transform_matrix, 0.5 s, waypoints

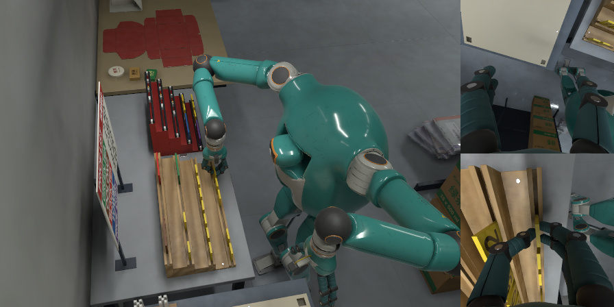R 314 -206 844, 0 -2 -100, -97 25 0, 1, tips 0 -8 145, 12 10 146, -12 10 146. L 332 407 1154, 0 0 -100, 0 -100 0, 126, tips 0 75 145, 12 -74 147, -12 -74 147. Base. Camera 717 689 2083, -30 -58 -76, -90 42 4
right matrix: -0.247 -0.969 0.000 0.314 -0.969 0.247 -0.016 -0.206 0.016 -0.004 -1.000 0.844; gripper: 0.001; thumb: 0.000 -0.008 0.145; index: 0.012 0.010 0.146; middle: -0.012 0.010 0.146
left matrix: 1.000 0.001 0.004 0.332 0.001 -1.000 0.000 0.407 0.004 0.000 -1.000 1.154; gripper: 0.126; thumb: 0.000 0.075 0.145; index: 0.012 -0.074 0.147; middle: -0.012 -0.074 0.147
base: 0.000 0.000 0.000

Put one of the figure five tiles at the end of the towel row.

right matrix: -0.247 -0.969 0.001 0.313 -0.969 0.247 -0.016 -0.242 0.016 -0.005 -1.000 0.892; gripper: 0.000; thumb: 0.000 0.008 0.137; index: 0.012 -0.003 0.141; middle: -0.012 -0.002 0.141
left matrix: 1.000 0.001 0.005 0.332 0.001 -1.000 0.000 0.407 0.005 0.000 -1.000 1.155
